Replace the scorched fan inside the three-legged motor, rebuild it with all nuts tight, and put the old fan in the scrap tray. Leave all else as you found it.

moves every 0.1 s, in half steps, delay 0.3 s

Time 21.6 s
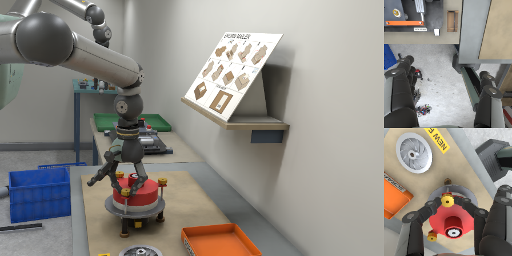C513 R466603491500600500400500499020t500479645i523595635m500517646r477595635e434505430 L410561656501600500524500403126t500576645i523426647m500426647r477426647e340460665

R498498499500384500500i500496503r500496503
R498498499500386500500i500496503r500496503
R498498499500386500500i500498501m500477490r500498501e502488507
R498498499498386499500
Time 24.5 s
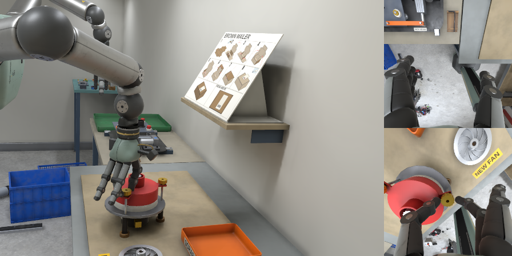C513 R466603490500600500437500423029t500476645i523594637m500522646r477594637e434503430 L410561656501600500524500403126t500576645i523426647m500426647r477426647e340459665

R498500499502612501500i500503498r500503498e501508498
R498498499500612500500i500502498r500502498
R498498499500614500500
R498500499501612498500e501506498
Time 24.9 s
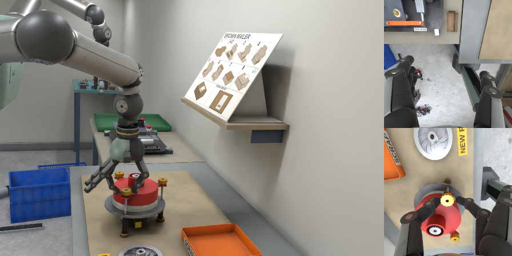C513 R466603491500600500400500498030t500476645i523600632m500523646r477600632e434505430 L410561657501600500524500403126t500576645i523426647m500426647r477426647e340459665

R498498499501604498500e503498505
R498498501500566500500
R498498499502522501500
hold
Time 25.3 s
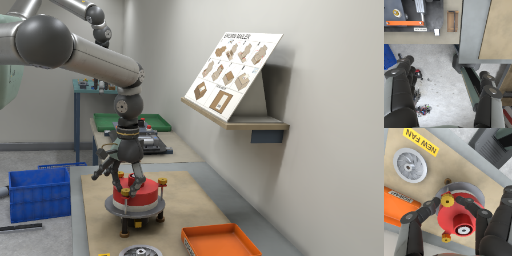C513 R466603491500600500439500580030t500476645i523603629m500523646r477603629e434506429 L410561656501600500524500403126t500576645i523426647m500426647r477426647e340459665

R498498499500500500500
hold
R498500499
hold
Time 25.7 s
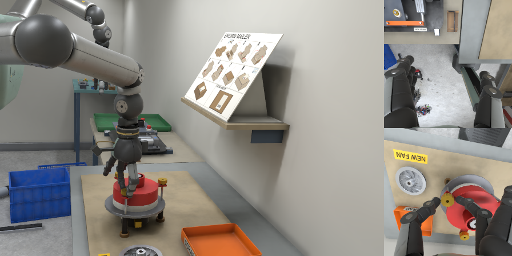C513 R466603491500600500448500585030t500476645i523603629m500523646r477603629e434506429 L410561656501600500524500403126t500576645i523426647m500426647r477426647e340459665

hold
R498498499500496500500t500503500m500497500
R499498498500490500500t500505500m500495500
R499498498500482500500
R497500497500470500500t500499500m500495500e501492502
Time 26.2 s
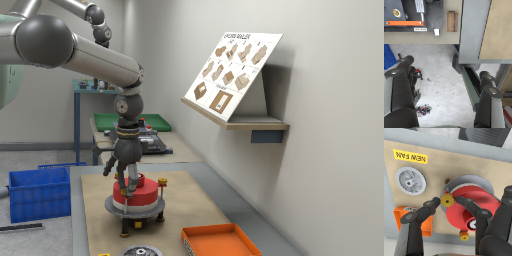C513 R466603491500600500447500585030t500476645i523603629m500523646r477603629e435506430 L410561656501600500524500403126t500576645i523426647m500426647r477426647e340459665

R496500499500438500500t500503499i500499501m500495498r500499501
R498498499500404500500t500509497i500495504m500486495r500495504
R498498499498388499500t500515494i500494505m500480491r500494505
R498498499498384499500t500516494i500494505m500478491r500494505e503488505
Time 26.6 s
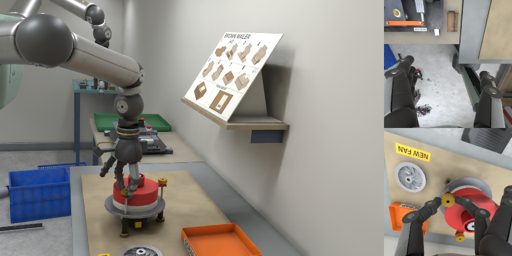C513 R466603490500600500432500573024t500478645i523603629m500520647r477603629e434505430 L410561656501600500524500403126t500576645i523426647m500426647r477426647e340459665

R498498499500384500500i500494505m500479491r500494505
R498496499500386500500t500516494i500494505m500478491r500494505e501486504
R498496499500386500500i500493505r500493505
R496498499500386500500i500493504r500493504
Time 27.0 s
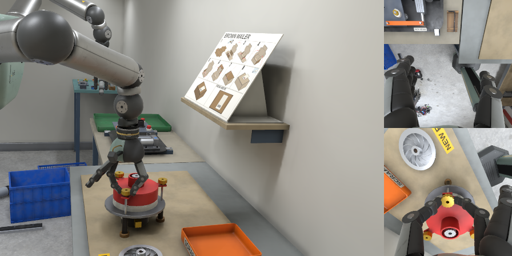C513 R466604490500600500400500498020t500480644i523597634m500517646r477597634e435503430 L410561656501600500524500403126t500576645i523426647m500426647r477426647e340459665

R496498499500386500500e502488507
R496496499498386499500i500495503r500495503
R496496499498384499500i500493504r500493504
R498498499500384500500
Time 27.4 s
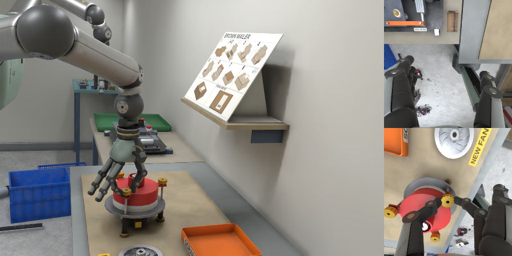C513 R466603490500600500436500423020t500480644i523588640m500517646r477588640e434501431 L410561656501600500524500403126t500576645i523426647m500426647r477426647e340459665

R499498498500384500500e502486507
R497496497500384500500e502494507
R497496497498384499500
R499498498500394500500
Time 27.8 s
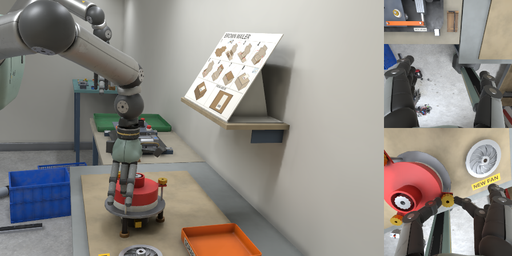C513 R467603490500600500517500401020t500480644i523582644m500517646r477582644e435499432 L410561657501600500524500403126t500576645i523426647m500426647r477426647e340459665

R499498498500432500500
R497498497500476500500
hold
hold
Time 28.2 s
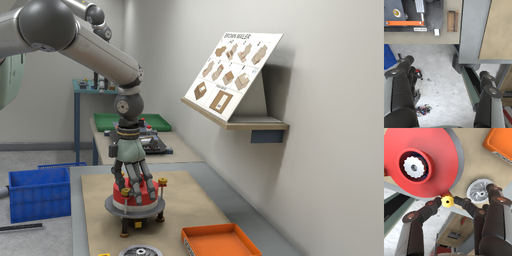C513 R467603491500600500584500446020t500480644i523581644m500517646r477581644e435498432 L410561657501600500524500403126t500576645i523426647m500426647r477426647e340459665

R499498498500506500500t500512496i500499500m500483493r500499500
R497498497500512500500t500504499m500494498
R497498497500522500500t500499500i500501500m500501500r500501500
R497498497500538500500i500501500r500501500
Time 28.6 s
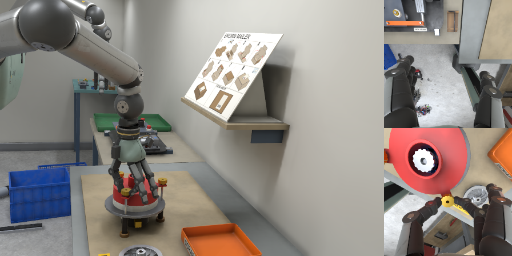C513 R467603491500600500585500448020t500480644i523580644m500517646r477580644e435498432 L410561657501600500524500403126t500576645i523426647m500426647r477426647e340459665

R499498498500570500500t500499500
R499498498500598500500m500500499
R498498499501610498500t500498500m500502500
R498500499500612500500m500502500
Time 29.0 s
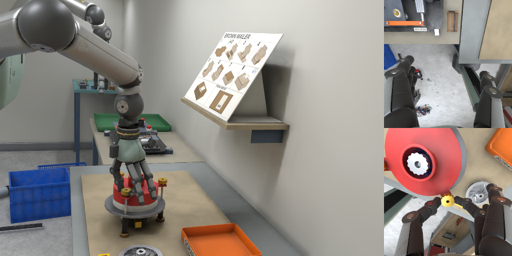C513 R466603490500600500565500424024t500478645i523581644m500519646r477581644e435500431 L410561656501600500524500403126t500576645i523426647m500426647r477426647e340459665

R498498499502614501500t500499499e501508498
R496498499502614499500i500501499r500501499
R496498499501614498500i500511493m500502500r500511493
R496500499500614500500t500500501i500513492r500513492e503508503
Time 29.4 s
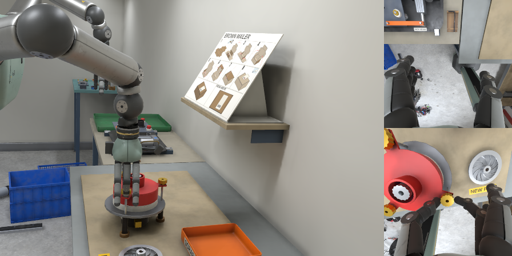C513 R466603490500600500496500400027t500476645i523581644m500521646r477581644e434502430 L410561656501600500524500403126t500576645i523426647m500426647r477426647e340459665

R498500501500614500500t500500501i500513491r500513491
R499498502500612500500i500510493r500510493
R498498499502614501500i500507495r500507495e501506498
R498498499502614501500i500506496r500506496
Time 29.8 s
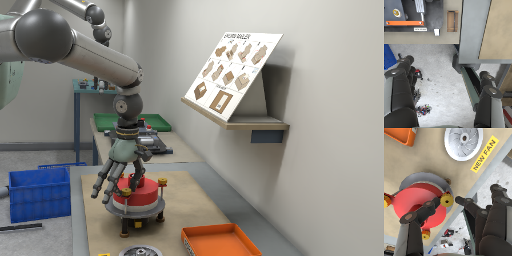C513 R466603490500600500416500446029t500475645i523592637m500522646r477592637e434504430 L410561656501600500524500403126t500576645i523426647m500426647r477426647e340459665

R498498499500616500500i500504497r500504497
R498500499500614500500e502502501
R498500499501612498500e504488509
R498498501501608498500i500501499r500501499
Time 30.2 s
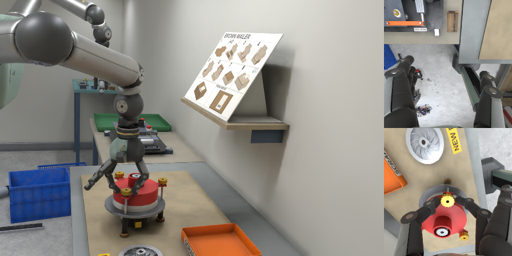C513 R466603491500600500402500519029t500476645i523601631m500523646r477601631e434506429 L410561656501600500524500403126t500576645i523426647m500426647r477426647e340459665

R498496501500566500500
hold
hold
hold
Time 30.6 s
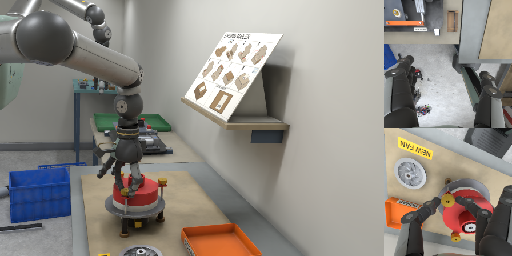C513 R466603491500600500444500583029t500476645i523602630m500523646r477602630e434505430 L410561657501600500524500403126t500576645i523426647m500426647r477426647e340459665

R498500499500496500500t500504500m500498501
R498500499500492500500t500505500m500496501
R498500499500484500500t500505500m500496500
R498500499500470500500t500500499m500494500
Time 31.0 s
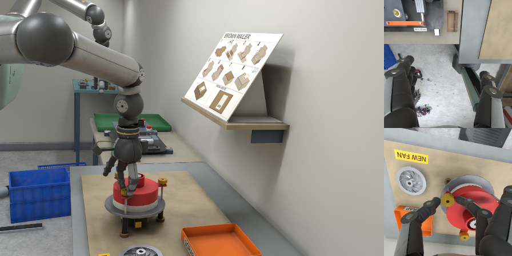C513 R466603491500600500447500585028t500476645i523602629m500522646r477602629e435505430 L410561656501600500524500403126t500576645i523426647m500426647r477426647e340459665

R498498499500436500500t500504499m500495499e501492502
R498498499500402500500t500510497i500497503m500486495r500497503
R496498499500388500500t500516494i500494505m500478490r500494505e502488507
R497498497500386500500t500516493i500494505m500476489r500494505
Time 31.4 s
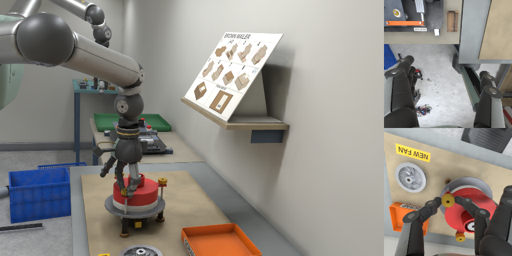C513 R466603491500600500432500573024t500478645i523602629m500520647r477602629e435505430 L410561656501600500524500403126t500576645i523426647m500426647r477426647e340459665

R497498497500386500500t500517494i500494505r500494505
R497498497500384500500i500494505r500494505e502488507
R497498497498384499500t500516494i500494505r500494505
R499498498498384499500i500494504r500494504
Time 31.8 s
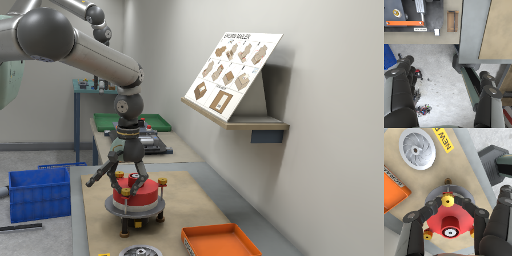C513 R466603491500600500400500499020t500480644i523597634m500518646r477597634e434503430 L410561657501600500524500403126t500576645i523426647m500426647r477426647e340459665

R499498498500384500500
R499498498500386500500e502486507
R499498498498386499500
R499498498498384499500
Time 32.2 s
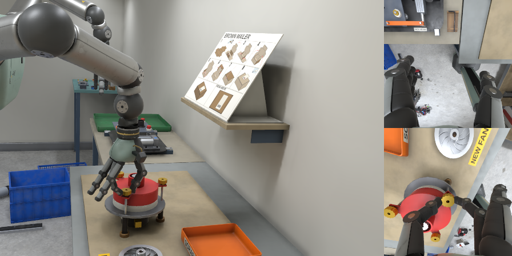C513 R466603491500600500437500422020t500480645i523588640m500518646r477588640e435501431 L410561657501600500524500403126t500576645i523426647m500426647r477426647e340459665

R499498498500386500500e500504500
R501498498500384500500
R501498498500384500500
R501498498500394500500
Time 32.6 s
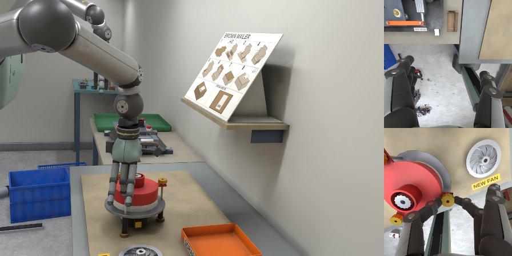C513 R466603491500600500517500402020t500480645i523585643m500518646r477585643e435499432 L410561657501600500524500403126t500576645i523426647m500426647r477426647e340459665

R501498498500432500500
R501498498500476500500
hold
hold
